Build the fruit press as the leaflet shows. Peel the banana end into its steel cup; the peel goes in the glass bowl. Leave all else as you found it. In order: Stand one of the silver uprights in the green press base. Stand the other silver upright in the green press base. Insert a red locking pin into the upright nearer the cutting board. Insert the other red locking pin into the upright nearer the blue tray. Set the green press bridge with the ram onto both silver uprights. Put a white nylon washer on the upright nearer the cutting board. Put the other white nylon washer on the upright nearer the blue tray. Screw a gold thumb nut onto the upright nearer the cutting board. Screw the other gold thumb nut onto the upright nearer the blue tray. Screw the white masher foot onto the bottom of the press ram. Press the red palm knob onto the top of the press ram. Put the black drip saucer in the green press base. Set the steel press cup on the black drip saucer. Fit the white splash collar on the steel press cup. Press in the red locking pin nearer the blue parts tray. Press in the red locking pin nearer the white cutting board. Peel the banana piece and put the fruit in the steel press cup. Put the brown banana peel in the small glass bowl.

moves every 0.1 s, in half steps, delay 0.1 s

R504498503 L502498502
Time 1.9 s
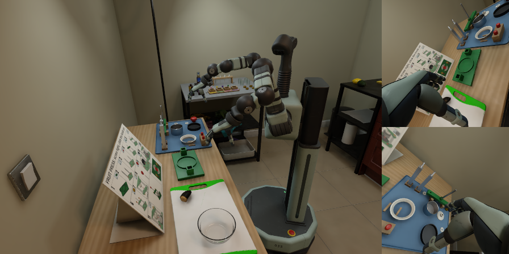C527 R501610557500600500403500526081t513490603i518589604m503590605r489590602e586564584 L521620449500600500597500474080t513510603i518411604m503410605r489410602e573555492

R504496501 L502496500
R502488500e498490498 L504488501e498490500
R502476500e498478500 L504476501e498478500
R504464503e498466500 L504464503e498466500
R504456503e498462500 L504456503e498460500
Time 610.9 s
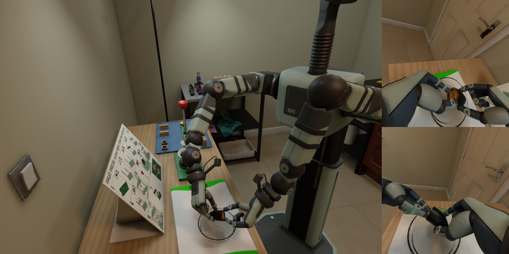C527 R507645380553582477459501409012t512523605i512558606m506537553r492537547e518568469 L519644376410530533510443581011t513478605i513445605m506463563r492466555e583548386

R504488501 L506488499t500509500i500488500
R502480502 L504482501t500511500i500488500
R502476502 L504478503
R502476502 L504476503
R504480503 L504480503
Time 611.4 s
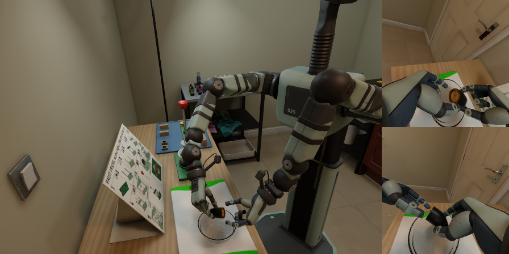C527 R507641380553582477459501409012t512523605i512558606m506537553r492537547e518565469 L520640376410530533510443581028t513489605i513432605m506463563r492466555e585544386

R502486502 L502484500
R502492500 L502492500
hold
R502496500
hold
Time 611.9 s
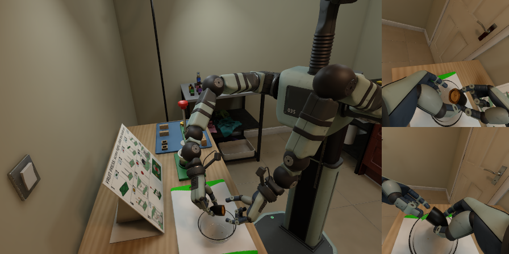C527 R507639380553582477459501409012t512523605i512558606m506537553r492537547e518564470 L520638375410530533510442581029t513489604i513432605m506463563r492466555e586542386

L502498502
hold
hold
hold
L502498500
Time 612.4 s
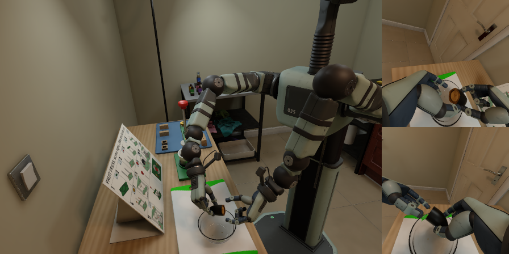C527 R507639380553582477459501409012t512523605i512558606m506537553r492537547e518564470 L520638376410530533510443581029t513489604i513432605m506463563r492466555e586542386

R504498501
hold
hold
hold
L497500504t500497500i500504500
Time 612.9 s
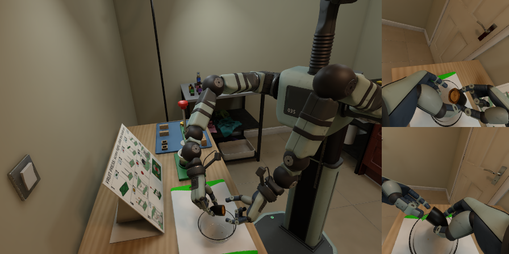C527 R508639380553582477459501409012t512523605i512558606m506537553r492537547e518564469 L520638376410530533510443581029t513489604i513432605m506463563r492466555e586542386

L495500505t500494500m500500499
L493502505t500498500i500501500
L493500503t500498500i500502500
L493502503t500501500i500501500
L493502505i500501500
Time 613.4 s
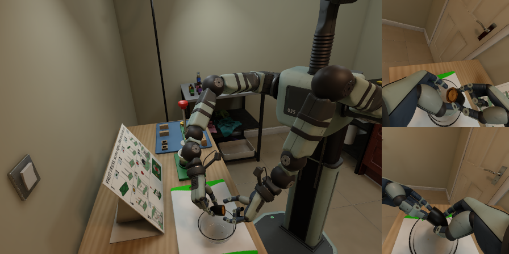C527 R507639380553582477459501409012t512523605i512558606m506537553r492537547e518564469 L518638376410530533511443581024t513486604i513435605m506463562r492466555e585543387

L493502505
L493500505498498500500
L493500505
L493502505t500499500
hold
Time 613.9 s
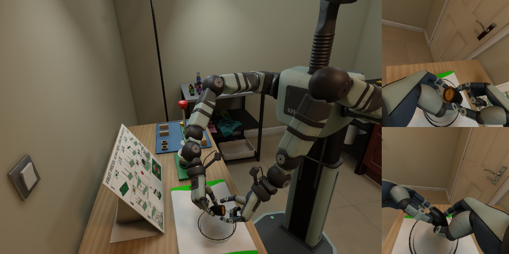C527 R508639380553582477459501409012t512523605i512558606m506537553r492537547e518564469 L515639377410530532510443582024t513486604i513436605m506463562r492466555e584544388

hold
L502498500
hold
Lt500498500i500502500
Lt500495500i500505500
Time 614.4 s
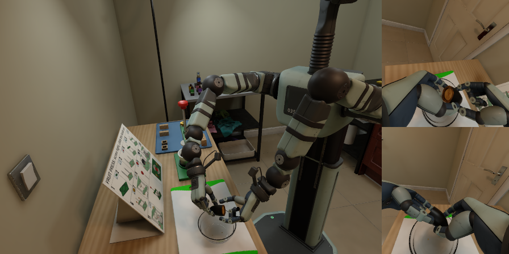C527 R508639380553582477459501409012t512523605i512558606m506537553r492537547e518564469 L515639377410531532510443582023t513485605i513436605m506463562r492466555e584544388

hold
Lt500495500i500505500
Lt500496500i500505500
Lt500501500i500501500
Lt500496499i501504499r500500499
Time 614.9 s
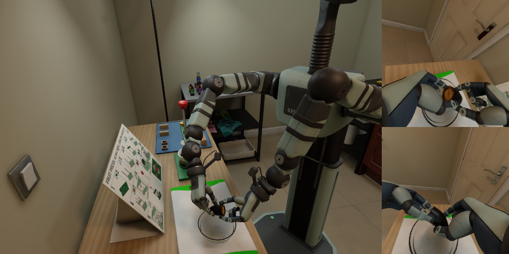C527 R507639380553582477459501409012t512523605i512558606m506537553r492537547e518564469 L515639377410531532510443582016t513481605i512441606m506463562r492466555e584544388

Lt500491498i501509498m500500497r500500497
Li501508498
Li501509498
Lt501491498m500500497r500500498
Lr500500498
